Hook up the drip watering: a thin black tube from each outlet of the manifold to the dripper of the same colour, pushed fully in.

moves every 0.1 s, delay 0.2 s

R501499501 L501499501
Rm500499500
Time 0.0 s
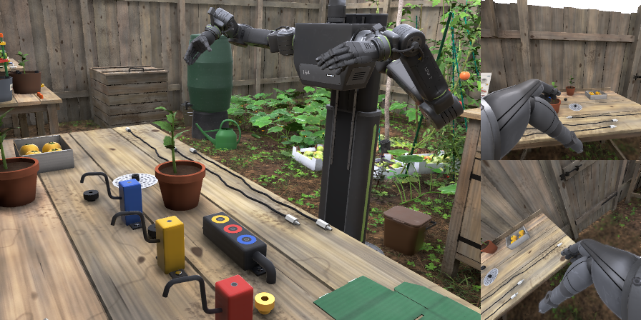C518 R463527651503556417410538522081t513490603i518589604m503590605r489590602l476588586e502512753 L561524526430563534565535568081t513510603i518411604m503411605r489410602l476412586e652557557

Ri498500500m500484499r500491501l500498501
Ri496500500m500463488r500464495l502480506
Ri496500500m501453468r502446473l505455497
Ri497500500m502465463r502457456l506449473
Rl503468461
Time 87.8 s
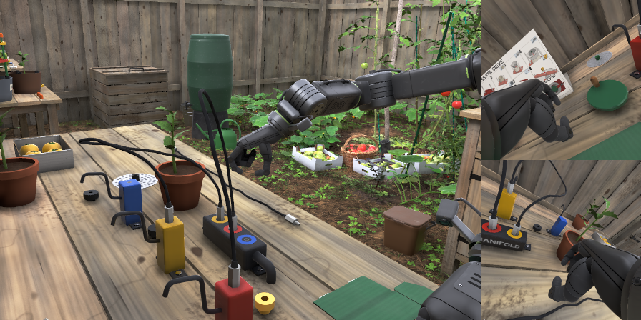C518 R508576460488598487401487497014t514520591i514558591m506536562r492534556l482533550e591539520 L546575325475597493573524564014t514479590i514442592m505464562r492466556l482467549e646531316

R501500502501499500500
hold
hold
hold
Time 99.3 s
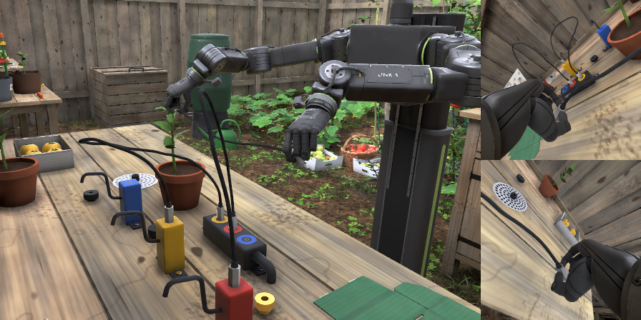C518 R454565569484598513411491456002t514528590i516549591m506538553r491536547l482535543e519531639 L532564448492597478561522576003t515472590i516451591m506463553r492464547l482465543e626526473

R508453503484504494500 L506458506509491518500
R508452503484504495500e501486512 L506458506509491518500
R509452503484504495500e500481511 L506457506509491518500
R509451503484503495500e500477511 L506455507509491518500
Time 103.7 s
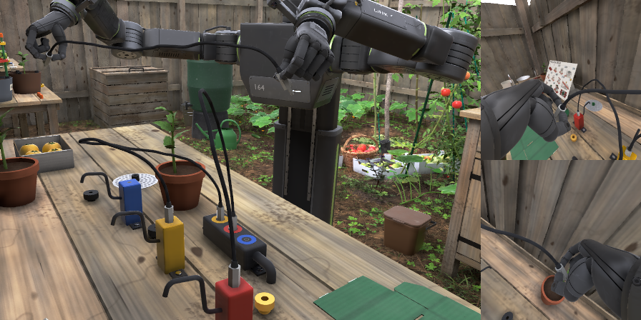C518 R401520476514594468426489433002t514528590i516549591m506538553r491536547l482535543e418512575 L518519404449580470477521595003t515472590i516451591m506463553r491464547l482465543e604512462

hold
hold
Lt502492497
Rt502509496
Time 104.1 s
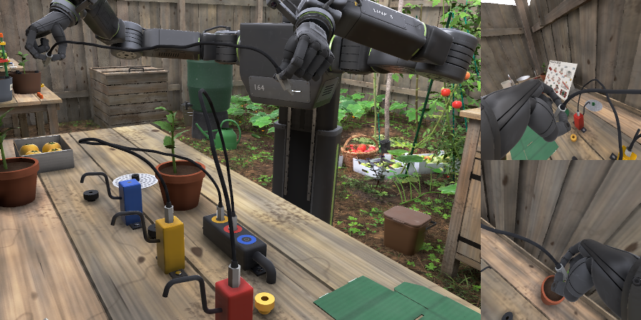C518 R401520476514594468426489433002t514528590i516549591m506538553r491536547l482535543e418512575 L518519404449580470477521595003t515472590i516451591m506463553r491464547l482465543e604512462

hold
hold
hold
R507507494499499497500 L498509501502502501500
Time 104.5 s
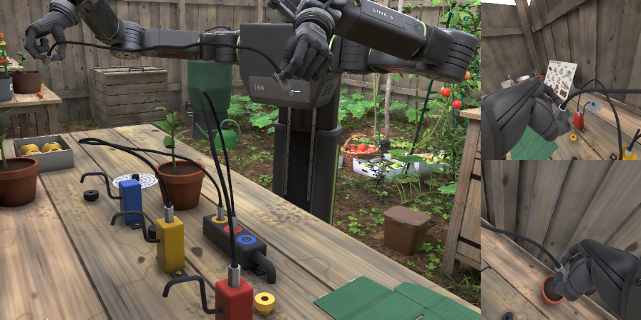C518 R401520476514594468426489433002t515528590i516549591m506538553r491536547l482535543e418512575 L518519404449580470477521595003t515472590i516451591m506463553r491464547l482465543e604512462

R513515487498498494500 L495520500504503502500
R521524478498496488500 L493533499507505502500
R525529474499496484500 L491541498511506501500
R527530473500496480500 L492544499514507499500
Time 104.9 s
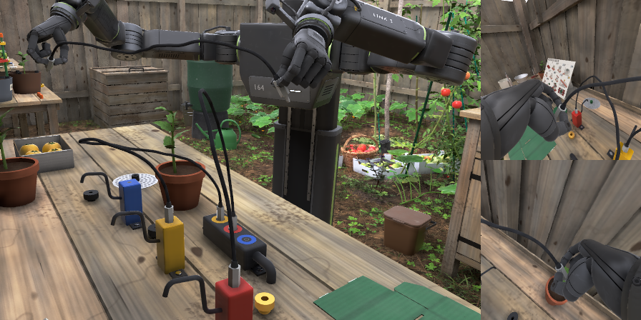C518 R403523473518593468427491432002t515528590i516549591m506538553r491536547l482535543e418513574 L516523404447581473479518596003t516472590i516451591m506463553r491464547l482465543e604513462

R527530475501497479500 L493545500516506497500
R526528477502498478500 L495544500517505497500t502490495i501509495e488509497
R524527478502499479500 L495545501518504497500t501491496i500508496e486510497
R524527479502500479500 L496547501518503499500t501490495i501509495e486511497
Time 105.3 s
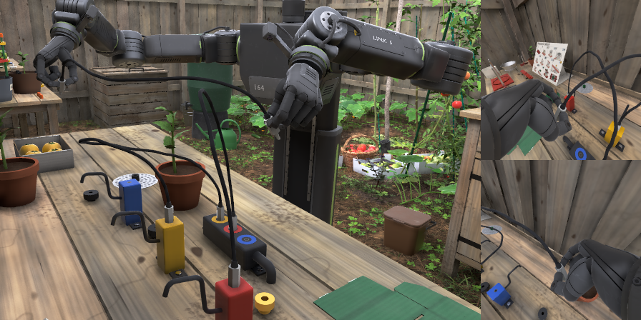C518 R413533464540586469430508429002t515528590i516549591m506538553r491536547l482535543e420518567 L514538404447584490486503599003t516472590i516451591m506463553r491464547l482465543e603518462

R524527479502500479500 L497550501517503501500t501492496i501508496
R525528478501501478500 L497549501512502507500
R526529478499502478500 L498546501507502512500
R528531477497503479500 L499537502501501515500t500492496
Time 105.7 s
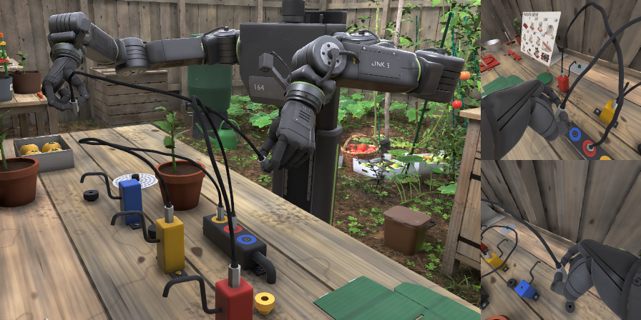C518 R421542456561575472434527429002t515528590i516549591m506538553r491536547l482535543e423523559 L512555404447584510490482598003t516472590i516451591m506463553r491464547l482465543e599522461

R530534476493504481500 L500527502497500517500t500490495i502508495
R528532477488504488500e510529495 L499519502493500517500t500491496i502508496
R525529481483504495500t501511495i501490494 L499516502492501517500t500492496
R520523485481504502500t502513494i502488493 L499514503491501517500
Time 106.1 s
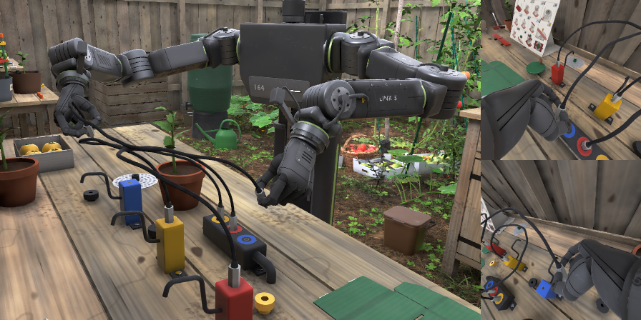C518 R431552448576557468440539430002t515528590i516549591m506538553r491536547l482535543e428531553 L511567404434574512494480598002t516472590i516451591m506463553r491464547l482465543e603530463

R516519489480503506500t502515493i503486492 L499512503492501517500t500491495i500509495
R514514492480502507500t502516491i504485490 L498511503492501516500
R512512494482502506500t502518489i504483488 L498510503493501515500t500492496i500508496
R509510496485502503500t502520488i505481486 L498509503495501512500
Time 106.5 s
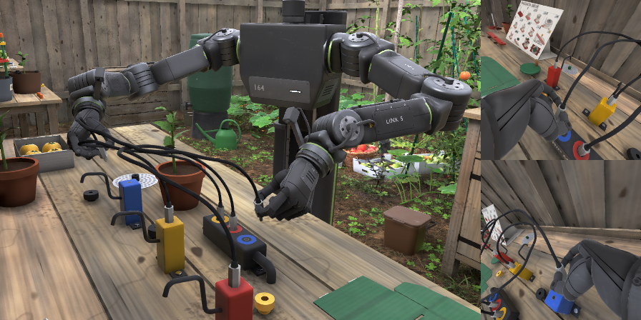C518 R438561441573549452437520425002t516529590i515549591m506538553r491536547l482535543e430542555 L510572405419559505499490599002t516472590i515451591m506463553r491464547l482465543e608538467

R507508497490501500500t501515492i503484490l500501500 L498507503497501509500
R504505499494501499500t500510495i502488493m500501499r500501499l500501499 L499504503499500505500
R502502500t500508497i502490495
hold
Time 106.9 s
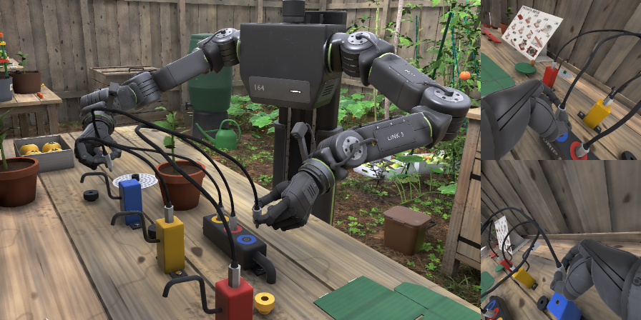C518 R441564440571544445436509424002t516529590i516549591m506538553r491536547l482535542e431547557 L509574405414550504501494600002t516472590i515451591m506463553r491464547l482465543e609542468

Rt501509496i499490494l500500501
hold
hold
L500499501
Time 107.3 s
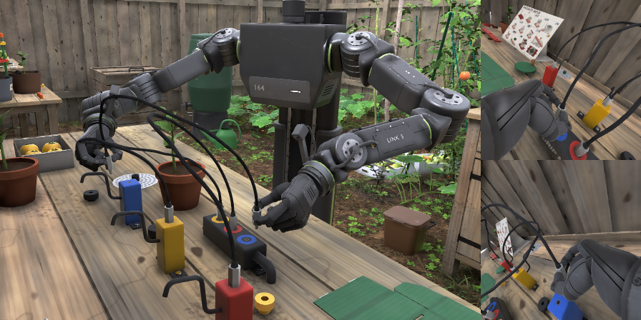C518 R441564439571542444435508424003t515528591i515549591m506539552r491537546l481536542e432548557 L509574405413549503500494600002t516472590i515451591m506463553r491464547l482465543e609543469

hold
L499499500
hold
L499499501
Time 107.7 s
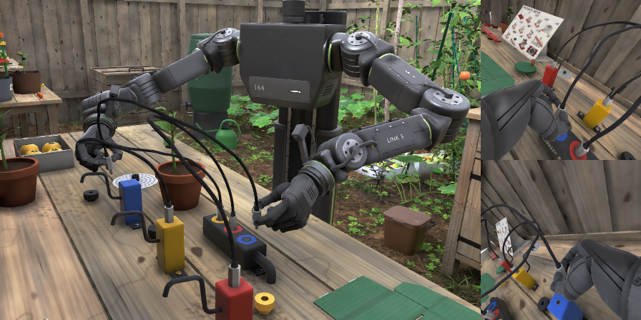C518 R441564439571543444435508424003t516528591i515549591m506539552r491537546l481536543e432548557 L509574405413549503500494600002t516472590i515451591m506463553r491464547l482465543e609543469

hold
hold
hold
R507501503
R513503504
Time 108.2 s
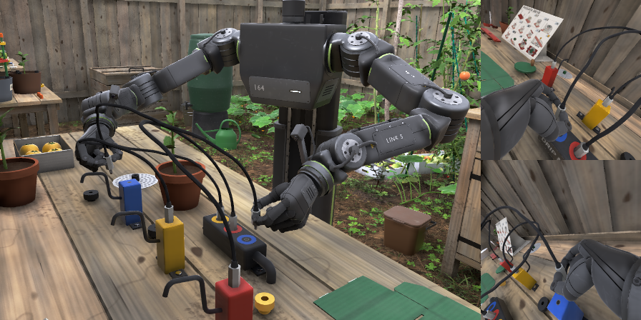C518 R441564439571543444435508424003t516528591i515549591m506539552r491537546l481536543e432548557 L508574405413549503500494600002t516472590i515451591m506463553r491464547l482465543e609543469

R518504505
R519505506
R517506506
R513508505 Lt499492496
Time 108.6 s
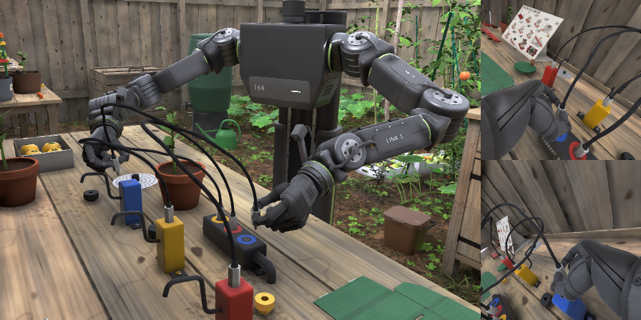C518 R445565440571543444435508424003t516528591i515549591m506539552r491537546l481536543e431549558 L508574405413549503500494600002t516472590i515451591m506463553r491464547l482465543e609543469

R508508503
R504507502
R502506501
R501505501499499500500
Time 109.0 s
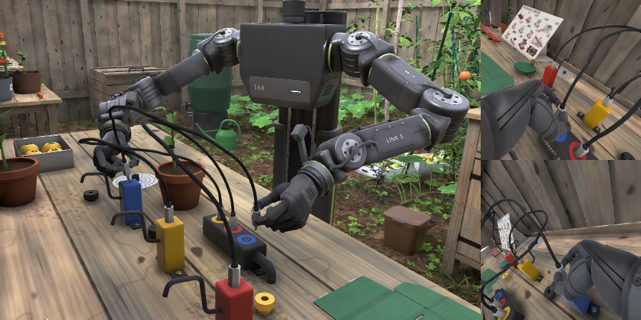C518 R449568441571543444435508424003t516528591i515549591m506539552r491537546l481536543e432551559 L508574405413549503500494600003t515472590i515451591m506463553r491464547l482465543e609543469

R501504502496499503500t499509495m500499501r500500501
R502503503493500506500
R502503503491500508500t500512494i502489493 L500499501
R503502503490500509500t500514493i502487492
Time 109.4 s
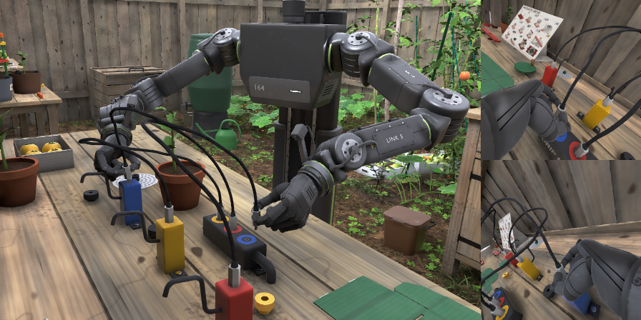C518 R449570442571542443436505424003t515528590i515549591m506538552r491537547l481536543e432552559 L508574405413549503500494600003t515472590i515451591m506463553r491464547l482465543e609543469

R503502502492500506500t501516492i502486491
R503502502t500518490i500485490
R503503502t501520488i502483488
R502504503i503482487
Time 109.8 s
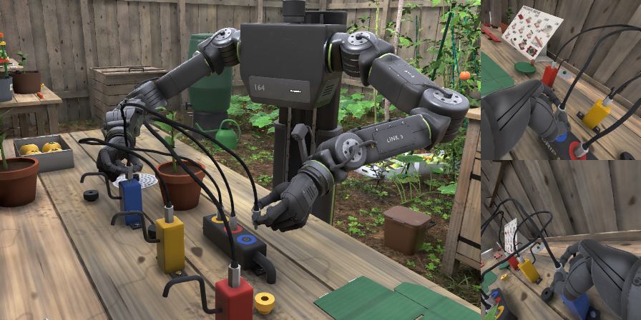C518 R450570442567542439436492424002t516528590i517548591m506538553r491537547l481536543e433555562 L509574405413549503500494600003t515472590i515451591m506463553r491464547l482465543e609543469

Ri504481486
R499503503
R499503501
R499503500
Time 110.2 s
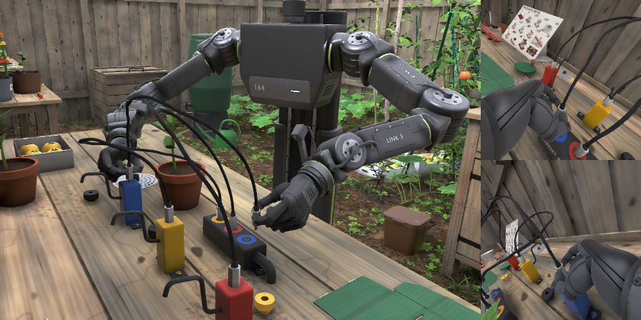C518 R450570442567542438436491424001t515530589i516549591m506538553r491537547l481536543e433556562 L509574405413549503500494600003t515472590i515451591m506463553r491464547l482465543e609543469

hold
R501502501
hold
hold
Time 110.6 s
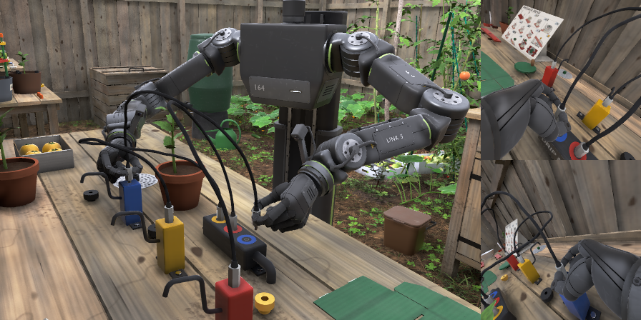C518 R450571442567542439436491424001t516530589i516549591m506538553r491537547l481536543e433556562 L509574405413549503500494600003t515472590i515451591m506463553r491464547l482465543e609543469

hold
R501501501t500510496i502489494
R501500501t500500501i500499500
Rt500499500i500501500
R500499501t500499500i499501500
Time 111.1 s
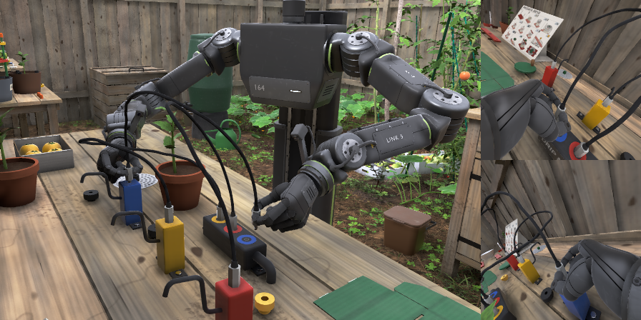C518 R450571442567542439436491424001t516529589i516549591m506538553r491537547l481536543e433556562 L508574405413549503500494600003t515472590i515451591m506463553r491464547l482465543e609543469

R500495501502500499500t500498499i500502499
R499489502504500497500t499498499i499502499
R498484502505500496500t499495500i499506500m500499504r500498502l501498502
R498483502505500495500i499504500m500499506r500499503l500499502
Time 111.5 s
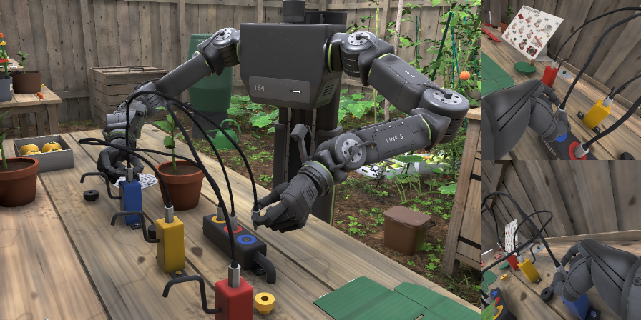C518 R450571442567542439436492424005t516527590i516551592m506538553r491537547l481536543e433556562 L508574405413549503500494600003t515472590i515451591m506463553r491464547l482465543e609543469

R498488502t499498501m500499506r500498505l500499503
Rm500500505r500499503 Lt499492497i502509495
Rm500500504r500500502l501498503
Rr500500502l501499503
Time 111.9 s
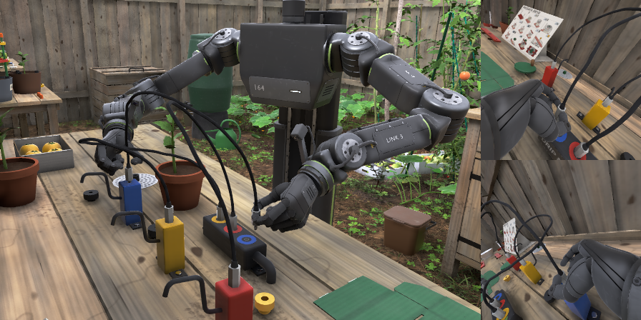C518 R449566442569542441435499424011t515523590i515556591m506536558r491535550l481534545e432553561 L508574405413549503500494600003t515472590i515451591m506463553r491464547l482465543e609543469

R501499501l501499503
Rr500500502
Rr500500502
Rl500500501
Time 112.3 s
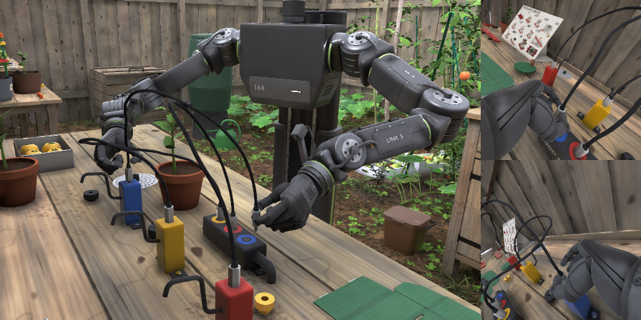C518 R449566442569542441435500424010t514523590i515556591m506536562r491534553l482533549e432553561 L508574405413549503500494600003t513472590i516451591m506463553r491464547l482465543e609543469

hold
hold
hold
hold
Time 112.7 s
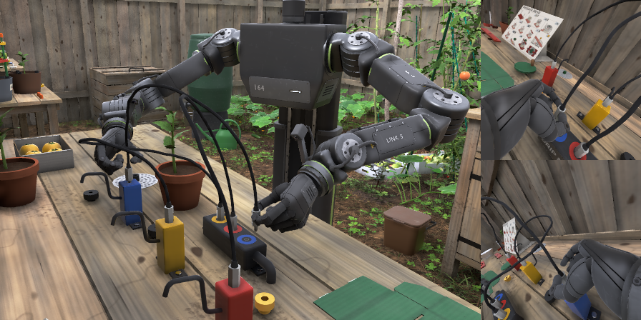C518 R449566442569542441435500424010t514523590i515556591m506536562r491534555l482533550e432553561 L508574405413549503500494600003t513472590i516451591m506463553r491464547l482465543e609543469

hold
hold
R502499500t500503500i500497500e500497497 Lt502492496i501508495
R503500499t500505500i500495500
R503500499500501500500
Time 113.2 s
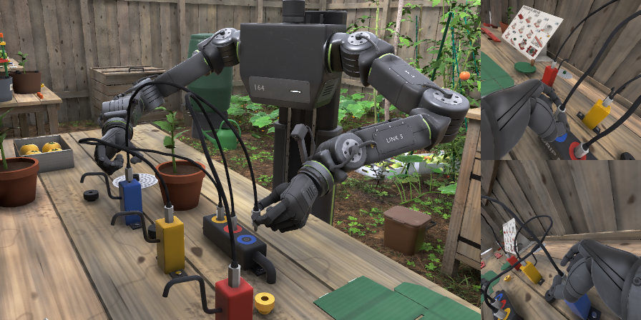C518 R449566442569542441435500424010t514523590i515556591m506536562r491534555l482533550e432553561 L508574405413549503500494600003t513472590i516451591m506463553r491464547l482465543e609543469

Ri500495500
R501499501i500495500
Rt500501500i500495500
R500500502t500502500i501495500
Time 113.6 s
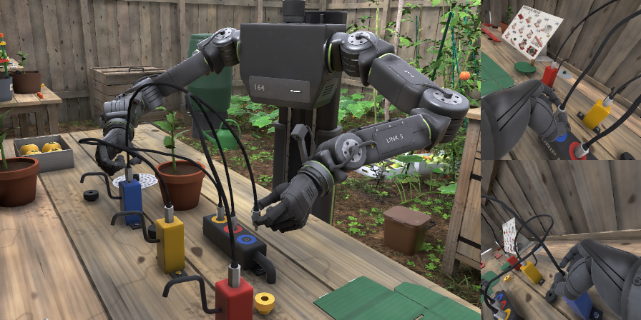C518 R450566442569542441435500424003t514528591i515551592m506536562r491534555l482533550e432552561 L508574405413549503500494600003t514472590i515451591m506463553r491464547l482465543e609543469

R499502502t500503500i501495500
R499505502t500504500i501495500
R500507502t500503498i500496498
R501509502t501512494i502489493m500500498r500500498l500500498
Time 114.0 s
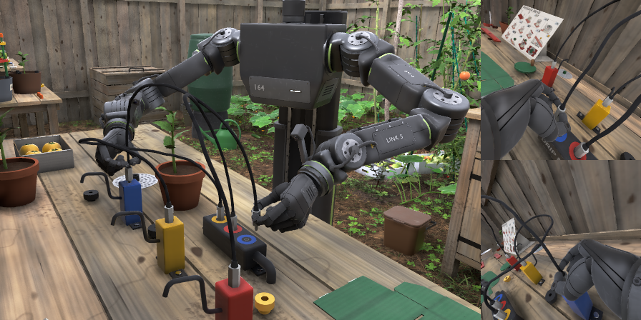C518 R450566442569542441435500424000t515529591i516545592m506536562r491534555l482533550e432552561 L508574405413549503500494600003t514472590i515451591m506463553r491464547l482465543e609543469

R501510501t502519488i504483486m500500497l501500498
R501511501t502521487i505481485r500500498
R501511502m500500497r500500498l501501498
R500511502i504482488r500500498
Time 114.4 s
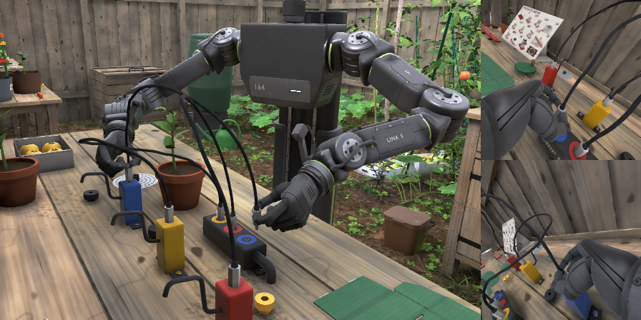C518 R450567442569542441435499424000t516530590i516544591m506536560r492534554l482533549e432553561 L509574405413549503500494600003t514472590i515451591m506463553r491464547l482465543e609543469

R499511501m500500497r500500498l500500498
R499511500t501519489r500500498l500500498
R500511499
R501511499m500500497r500500498l500500498
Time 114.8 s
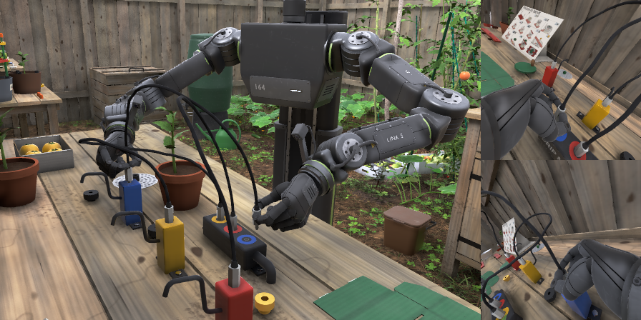C518 R450568442568542440435499424000t516531589i516544590m506536557r492534551l482533547e432553561 L509574405413549503500494600003t514472590i515451591m506463553r491464547l482465543e609543468

R502511500
R501511501r500501498l500501498
R500511502
Rm500501499
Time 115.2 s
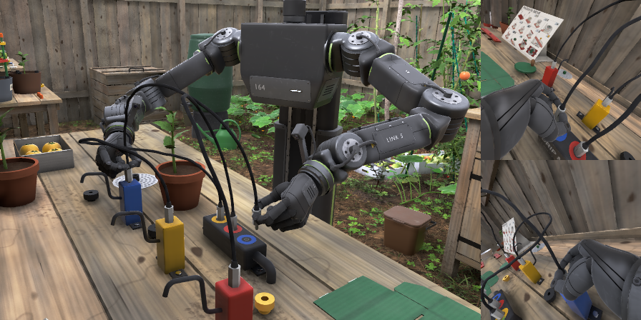C518 R450568442568542440435499424000t517531589i516544590m506536554r492534549l482533544e433553560 L509574405413549503500494600003t514472590i515451591m506463553r491464547l482465543e609543468

hold
Rr500501499l500501499
hold
hold
R500505502t501517491i503485490m500500501l500500501
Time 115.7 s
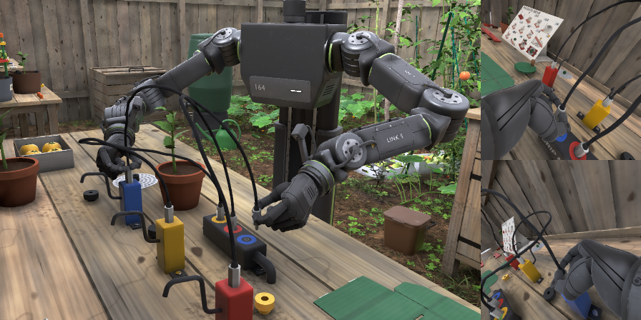C518 R450569442569542441435499424000t516531589i516544590m506537553r492536547l482535543e433553560 L509574405413549503500494600003t514472590i515451591m506463553r491464547l482465543e609543468

R501503501t499507497i501496497m500499504r500500502
R501500501t498495502i499509501m500500505r500497505l501497504
R500498502t498490501i498514501m499498507r500498505l501498506 L499500502
R495495506t498489502i498515501m499500506 L495502505
R488490512t498490501i499508501r500500502l500500503 L492504508499500501500
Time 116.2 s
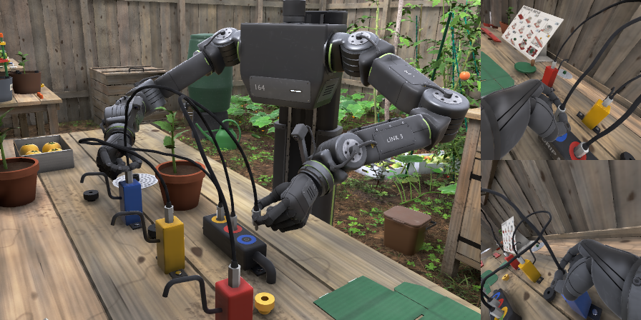C518 R450569442569542441435500424000t516530589i516546590m506537556r492535549l482534544e433553560 L509574405413549503500494600003t514472590i515451591m506463553r491464547l482465543e609543468

R479486521t499497500i499502500m500501502r500500502 L491506510
R470483528l500500501 L492508510499500501500
R467482531t500502500r500500502 L494506507
R469483530e485486526
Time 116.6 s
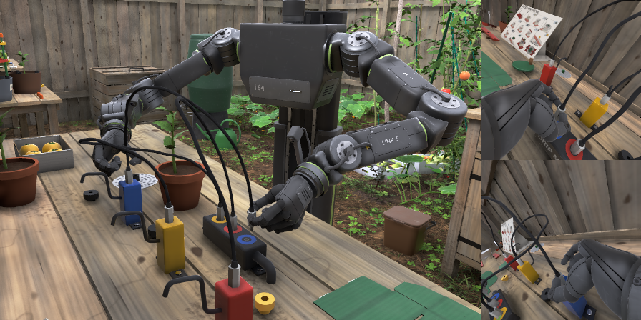C518 R446566445568542441435500424017t514519591i514559592m505537562r492534553l482533549e430552564 L506575407413549503500494600003t514472590i515451591m506463553r491464547l482465543e608545469

R479488521e490489517
hold
R497497504 L501500501
hold
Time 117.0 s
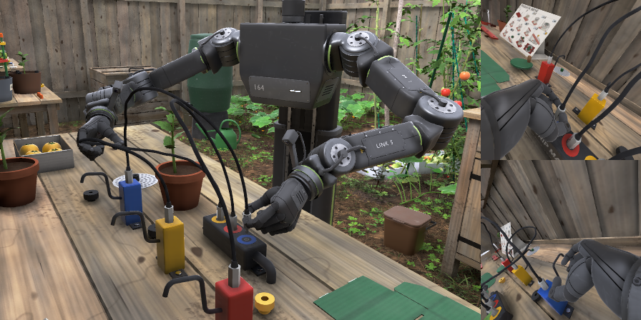C518 R436561454568542441435500424015t514521591i514559591m505537562r492534555l482533550e425548573 L505577408412548503500495600003t514472590i515451591m506463553r491464547l482465543e607547470

hold
hold
L500502500
L500505498
R501499501 L500507498
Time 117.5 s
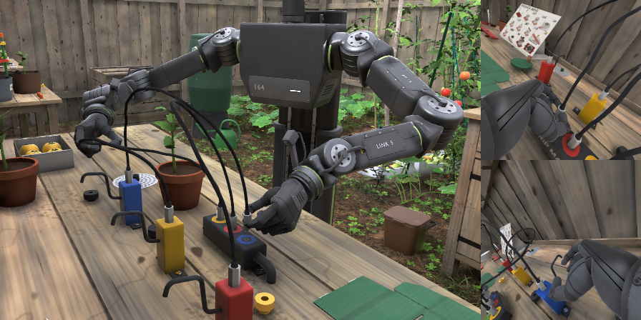C518 R435561454569542441435500424014t514521591i514559591m505537562r492534555l482533550e425547573 L505577408412548503500495600003t514472590i515451591m506463553r491464547l482465543e607547470

L500506499
L500506501
L501505501499500500500
L501505502495500501500
